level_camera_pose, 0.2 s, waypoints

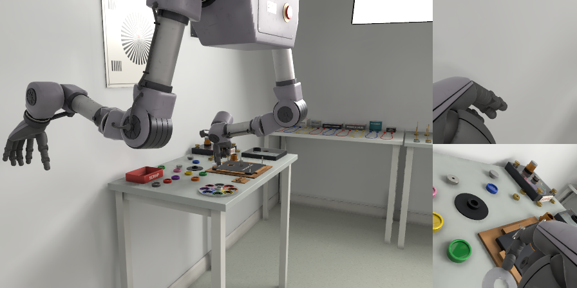R 6 375 1495, -1 100 -1, -1 1 100, 23, tips 15 20 108, 23 72 110, 5 45 64, -12 42 58, -27 39 52. L -521 244 996, 0 100 0, 83 0 -56, 96, tips 15 12 123, 26 -105 124, 5 -106 125, -16 -106 122, -40 -102 103. Base. Camera 434, 0 19 98, 100 0 0
R501594624499600499499501600023t500500500i500500500m500500500r500500500l500500500 L370561499500600500583500444096t500500500i500500500m500500500r500500500l500500500 B500500500

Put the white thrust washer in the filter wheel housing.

R511593633499600499542501591008t501504499i500496499m500500501r500499501l500500501
